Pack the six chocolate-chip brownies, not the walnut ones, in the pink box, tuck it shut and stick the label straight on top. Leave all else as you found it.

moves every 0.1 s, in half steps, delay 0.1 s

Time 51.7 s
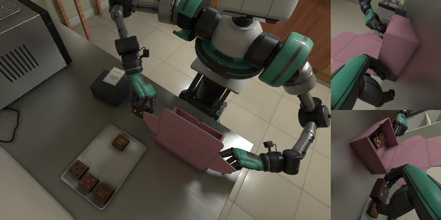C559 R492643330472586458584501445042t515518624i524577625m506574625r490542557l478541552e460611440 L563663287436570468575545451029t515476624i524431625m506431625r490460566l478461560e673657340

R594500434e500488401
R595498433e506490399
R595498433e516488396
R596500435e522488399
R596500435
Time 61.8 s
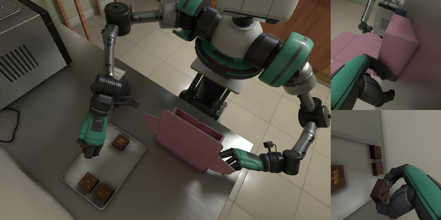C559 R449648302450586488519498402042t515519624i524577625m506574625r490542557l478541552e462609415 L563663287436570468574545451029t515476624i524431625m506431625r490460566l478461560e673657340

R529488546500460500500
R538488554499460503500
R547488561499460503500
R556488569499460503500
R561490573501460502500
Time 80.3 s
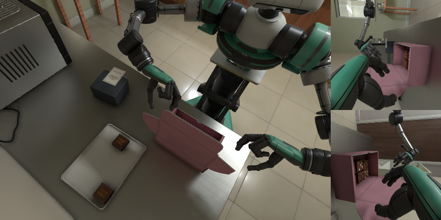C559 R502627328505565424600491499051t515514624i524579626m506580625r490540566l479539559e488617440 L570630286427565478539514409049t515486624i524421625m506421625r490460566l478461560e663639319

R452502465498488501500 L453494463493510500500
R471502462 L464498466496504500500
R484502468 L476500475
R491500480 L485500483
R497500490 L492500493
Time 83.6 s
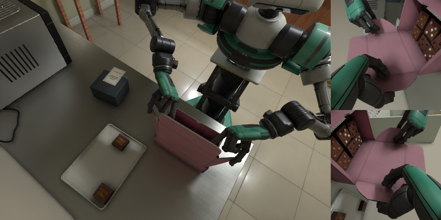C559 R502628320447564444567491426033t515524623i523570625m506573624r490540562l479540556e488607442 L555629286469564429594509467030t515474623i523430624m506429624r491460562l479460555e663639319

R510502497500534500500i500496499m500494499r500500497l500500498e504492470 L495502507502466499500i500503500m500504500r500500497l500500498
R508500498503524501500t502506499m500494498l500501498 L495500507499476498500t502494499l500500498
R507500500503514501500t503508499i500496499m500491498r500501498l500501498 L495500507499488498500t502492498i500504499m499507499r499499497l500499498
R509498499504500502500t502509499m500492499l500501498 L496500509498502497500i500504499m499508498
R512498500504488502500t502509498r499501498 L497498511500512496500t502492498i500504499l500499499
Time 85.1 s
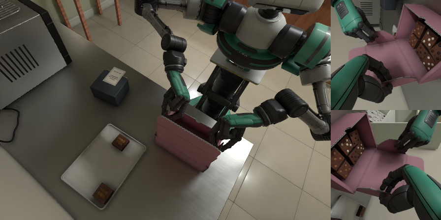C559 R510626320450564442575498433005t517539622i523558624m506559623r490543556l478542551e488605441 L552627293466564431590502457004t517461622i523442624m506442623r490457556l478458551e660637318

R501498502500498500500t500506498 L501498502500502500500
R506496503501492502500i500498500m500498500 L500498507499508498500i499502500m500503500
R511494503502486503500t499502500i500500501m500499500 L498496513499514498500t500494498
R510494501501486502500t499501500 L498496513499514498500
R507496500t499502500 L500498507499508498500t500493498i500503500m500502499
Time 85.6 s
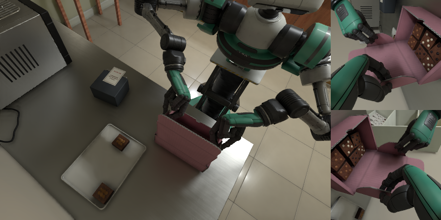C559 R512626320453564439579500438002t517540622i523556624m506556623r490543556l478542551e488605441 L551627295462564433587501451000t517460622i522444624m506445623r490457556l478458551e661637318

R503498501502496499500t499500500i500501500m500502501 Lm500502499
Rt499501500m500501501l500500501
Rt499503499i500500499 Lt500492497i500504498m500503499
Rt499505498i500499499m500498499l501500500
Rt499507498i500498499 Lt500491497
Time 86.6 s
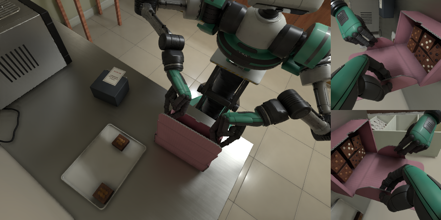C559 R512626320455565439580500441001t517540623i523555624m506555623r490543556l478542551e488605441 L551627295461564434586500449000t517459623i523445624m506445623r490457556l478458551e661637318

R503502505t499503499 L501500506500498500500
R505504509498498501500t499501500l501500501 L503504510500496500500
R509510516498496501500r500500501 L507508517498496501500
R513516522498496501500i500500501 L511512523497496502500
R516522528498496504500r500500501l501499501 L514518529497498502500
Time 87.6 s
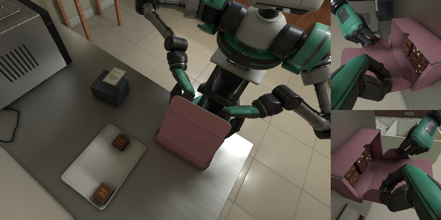C559 R518635329454559433582500443001t515539623i523555624m506555624r490543557l479541552e487610451 L557635305461558429588501452000t516459623i523445624m506446623r490457556l478458551e671642322

R508540521495500503500t501507498i499497499r500500499l500501499 L514540515496500500500
R506540518495500503500t502508498i499496499m500498499 L511540512496500500500
R503538512497500502500t502509497i499495498m500497498 L509538508497500502500
R501532509497500502500 L508532502497500502500
R499522505i499495498 L504522500
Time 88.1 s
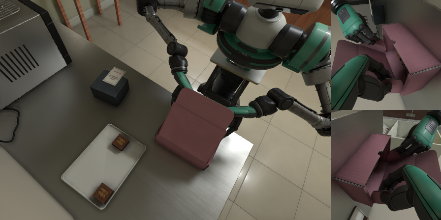C559 R519644334452554431582500443000t514540623i523555624m506554623r490543557l478542551e488614456 L560643309459554427587500451000t516459623i523445624m506446623r490457556l478458551e678645326

R499514503t503510496i499494498m500497499 L502514496
hold
L500504496
Lt502491497
hold
Lt501494498i500504499m500501500
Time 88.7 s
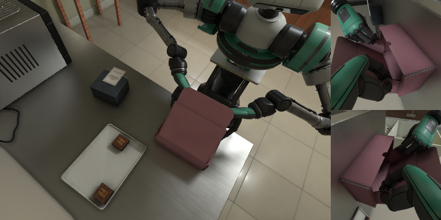C559 R519646334452554431582500443000t514540623i523554625m506554623r490543556l478542551e488615457 L561645310459554426587500451000t516459623i523445624m506446623r490457556l478458551e679645327

Lt500498500i500501500
Lt500501500i500499500m500499500
Lt500501500i500498500m500498500
Lt500501499i500497500m500497500
L498500497t500502499i500496500m500497500
Lt500503500m500497500
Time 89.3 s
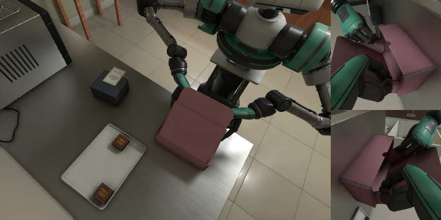C559 R519646334452554431582500443000t514540623i523554625m506554623r490543556l478542551e488615457 L560645309459554427587500451004t516462623i523443624m507444623r490457556l478458551e679645327

Lt500503500
Li500499500
hold
L500500500
L504500507t500499500
L511498515t500503501i500496501m500495501r500501502l500501502
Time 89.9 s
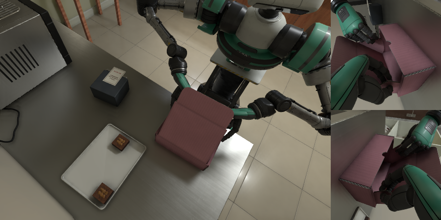C559 R519646334452554431582500443000t514540623i523554625m506554623r490543556l478542551e488615457 L560645309459554427587500452010t515466623i523440624m507441623r490457556l478458551e679645327

L518498527t500505501i500495501m500494502r500501503l500501503
L525498534t500506501i500494501m500493502r500502507l501503504
L530498531t500505501l501502505
L537496520502500499500t500505500i501496500m500496500l500501502
L546494499505500497500t500505500i501496500m500496500r500500502l500500502
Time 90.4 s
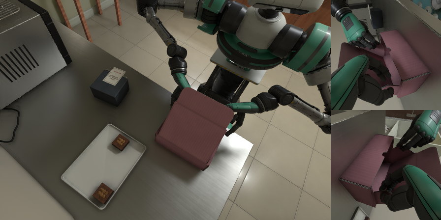C559 R519646334452554431582500443000t514540623i523554625m506554623r490543556l478542551e488615457 L566645316459554427587500451022t515472624i523434625m507434625r490460562l479461556e686643329

L549494481510498497500t500503500i500497500m500497500r500500502l500500502
L547492470515496498500t500504500i500497500m500497500r500500502l501501503
L539490468522496499500t500502500r500500502l501500502
L524488474530494499500r500500502l500500502
L511486480533492502500
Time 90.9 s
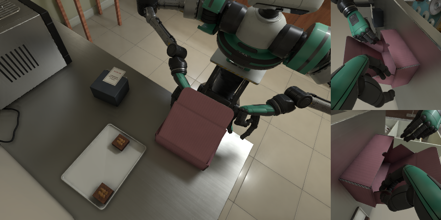C559 R519646334452554431582500443000t514540623i523554625m506554623r490543556l478542551e488615457 L578643311462564433589505454032t515477624i524429625m507429625r490460565l479461559e698631332

L503484485536492502500l500500501
L501484486539490503500
L499484487540490502500i500501500m500501500
L499486487539490503500
L499486487539492503500t500495499i500503499m500502499r500500499l500500499
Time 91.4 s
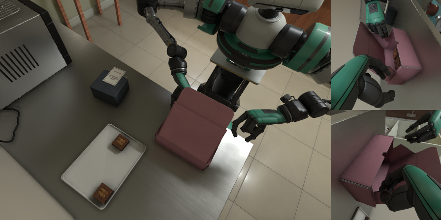C559 R519646334452554431582500443000t514540623i523554625m506554623r490543556l478542551e488615457 L578640308465582455592520466032t515477624i524430625m507430625r490460566l479461560e694632330

L501486486539490503500t500501500i500501500m499500500r500501500l501500500
L501486486539490503500t500496500i500502500m500502500r500500499l500500499
L501488486539490503500t500502501i500499501m500499501r500500501l500500501
L500488484538492501500t500496500i500501500m500502500r500500499l500499500
L498488485538492501500t500501500i500499500m500500501r500500501
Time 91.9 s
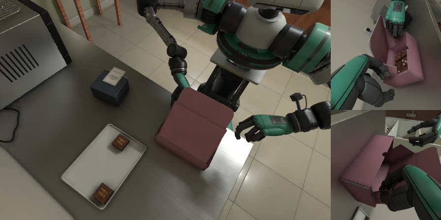C559 R519646334452554431582500443000t514540623i523554625m506554623r490543556l478542551e488615457 L579637306466592483593532483029t515475624i524431626m506431625r490460566l479461560e690634328

L495488487539490503500m500501500
L493488488539490503500m500499500
Rt504510497m500498500r499501499 L490488490538492501500l500501500
L485488490539492500500
L483488491540492502500
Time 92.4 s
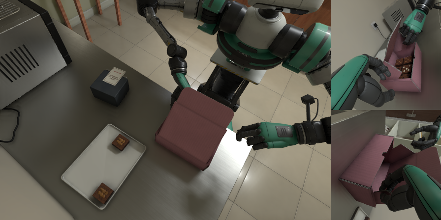C559 R519646334452554431582500443000t515540623i523554625m506554623r490543556l478542551e488615457 L577634304464593512593536502029t515475624i524431625m506431625r490460567l479461560e684636325

L485488490539490503500
L485490490538490501500
L483490491538492501500
L483490491538492501500
L483490491539492503500
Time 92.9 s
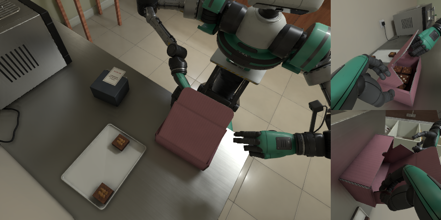C559 R519645334452554431582500443000t515540623i523554625m506554624r489543556l478542551e488615457 L573630303461583541592533521030t515475624i524431625m506431625r490460567l479461559e677639323

L483490491538492501500
L481494495535492501500
L473496502529494502500e484502496
L466498508520494502500
L460500514510496501500
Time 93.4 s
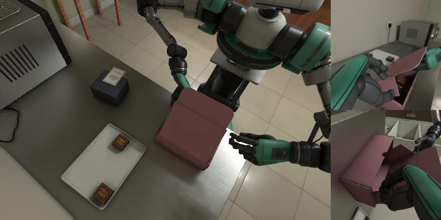C559 R519645334452554431582500443000t515540623i523554625m506554624r489543556l478542551e488615457 L567628303457567561590525536030t515475624i524431625m506431625r490460567l479461559e672640322

L457504518
L462506518
L469506514500500500500
L482506508
L491504505
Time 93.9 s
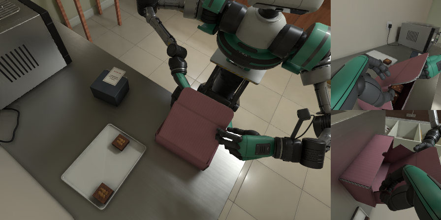C559 R519645334452554431582500443000t515540623i523554625m506554624r489543556l478542551e488615457 L558629307456565562589524537030t515475624i524431625m506431625r490460567l479461559e667641321

L497502502
hold
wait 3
Rt502507498i499496499m500498500
Rt500502500i500499500m500499500
Rt500499500i500501500m500501500
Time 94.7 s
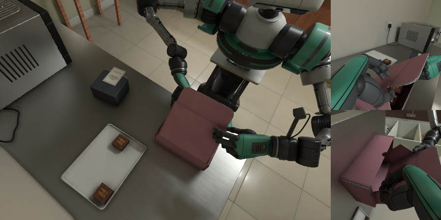C559 R519645334452554431582500443000t515540623i523554625m506554624r489543556l478542551e488615457 L557629308456565562589524538030t515475624i524431625m506431625r490460567l479461559e667641321

Rt500499500i500502500m500502500
Rt501498500i500503500m500503500
Rt501498500i500503500m500503500
Rt501494500i500506500m500506501r500499502l500499501
Rt501493500i500506500m500506501r500498505l500500503
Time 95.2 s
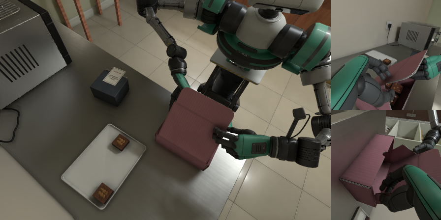C559 R519646334452554431582500443008t514535624i523558625m506558624r489543556l478542551e488615457 L557630308456565562589524538030t515475624i524431625m506431625r490460567l479461559e667641321

Rt501492500i500505500m500506501r500499504l500499503
Rt501496501r500498506l501498506
Ri500502501r500499505
R504498507t500501500l500500503
R509498516t500499500i500502501m500502501l500500502
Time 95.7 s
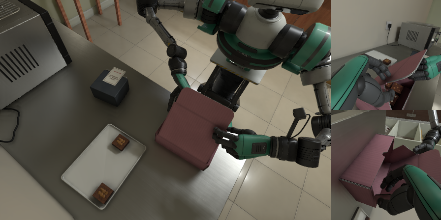C559 R519646334452554431582500443021t515529625i523564626m506564625r490541564l478539558e488615457 L557630308456565562589524538030t515475624i524431625m506430625r490460567l479461559e667641321

R515498526i500502500r500500502
R518498536t500497500i500503499m500503500
R517496541 Lm500501500
R506494543t500497500i500503500m500503500l501500501
R485494539503500498500
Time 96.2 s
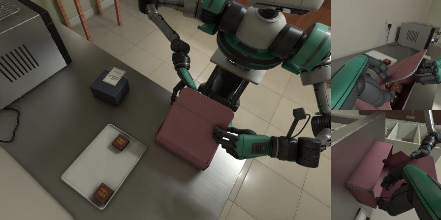C559 R523645343452554431582500443027t515526624i523568625m506567625r490541566l478539559e489614465 L557630308456565562589524538030t515475624i524431625m506430625r490460567l479461559e667641321

R467494535507502496500t500496500i500504500m500504500
R454494532508506493500
R453490527510510490500t500497500m500503500
R463486517510516485500t500496500i500503500m500503500
R475482508511520480500i500503500m500504500
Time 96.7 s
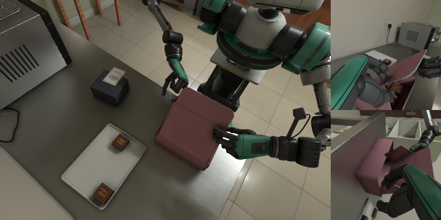C559 R513643351452562438578498438035t515522624i523572625m506572625r490541566l479539560e492612475 L557629308456565562589525538030t515475624i524431625m506430625r490460567l479461559e667641321

R482482501512524477500t500496500i500504500m500504500 Lm500502500
R487480498512526477500t500497500m500503500
R491482496513528479500t500496500i500504500m500504500
R489482497513528479500 Lm500502499
R489480497512528477500t500496500i500504500m500504500e492486479
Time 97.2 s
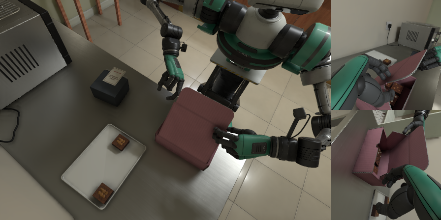C559 R510639351455578456561491421046t515516624i524577625m506578625r490541566l479539560e491611470 L557629308456565562589525538030t515475624i524431625m506431626r490460567l479461559e667641321

R487480498512528477500
R489480497512528477500t500496500i500504500m500504500
R489484497512526477500
R489482497512526477500t500495500i500504500m500504500
R487482498513526479500t500497500m500502500
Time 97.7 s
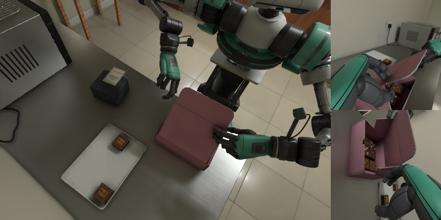C559 R507635351465590475537489408056t515512624i524582625m506583625r490541566l479539560e489608464 L557630308456565562589525538029t515475624i524431625m507431625r490460567l479461559e667641321

R487484498512524481500t500496500i500504500m500504500
R492488498509520483500
R495490499506514490500
R497494499503508494500
hold
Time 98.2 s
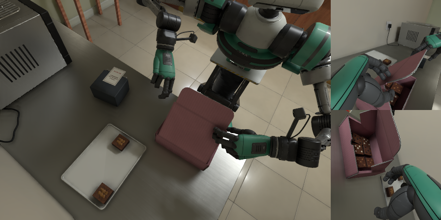C559 R505633351474595486521492403063t515508624i524586625m506586625r490541566l479539560e488606460 L557630308456565562589525538029t515475624i524431625m507431625r490460567l479461559e667641321

hold
R500498500502502499500 L502504503498500501500
R502498499504506495500 L505508509493500504500
R505494497507512489500 L511518515486500508500m499502500
R509492495509518483500 L515526521481500511500
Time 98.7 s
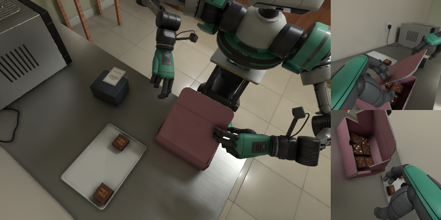C559 R506632351477597490517494402063t515508624i524586625m506586625r490541566l479539560e488606458 L558631309454567559588529536030t515475624i524431625m506430625r490460567l479461559e669643323

R509490492510524478500 L515534526474500515500
R509490492514526476500 L515540526470500520500
R509488492515528475500e498486469 L514542524466500522500
R511490491514528473500t500498500i500502500m500501500e501482469 L513542522465500520500
R521494485513528474500 L511540519469500518500m500503499
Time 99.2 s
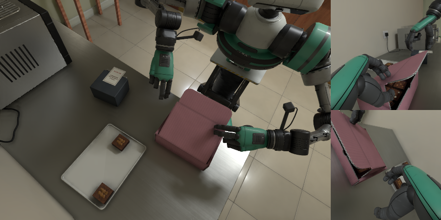C559 R509630350498600505493504400064t515508624i524586625m506587625r490541566l479539560e488603450 L561641314442571540582552526030t515475624i524431625m506430625r490460567l479461559e680650330

R536494474514528476500m500502500 L508532514474500515500
R556502461514528476500t501493500i500506500m500507500 L506524510484502509500
R571504447514526476500t501498500i500502500m500502500 L503514505491502505500
R583510440514526476500t500493500i500507500m500506500 Lm501504499
R588510437514526476500t500498500i500502500m500502500e522488411
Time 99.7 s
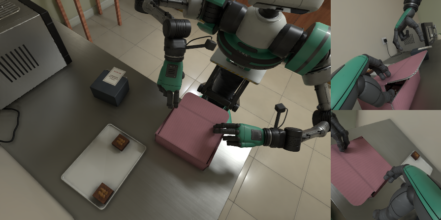C559 R525630339523596514472520406074t515503624i524591625m506591625r490541566l479539560e490601433 L562646316437571531577561518030t515475624i524431625m506430625r490460567l479461559e684653335

R584510442512524477500t500492500i500508500m500508500e525488420 L501500502500500500500
R573508451510522481500t500489499i500511500m500511500
R552504465506516487500t500489499m500511500 Lm500504499
R532504479502510492500i500506499
R513500490500504496500
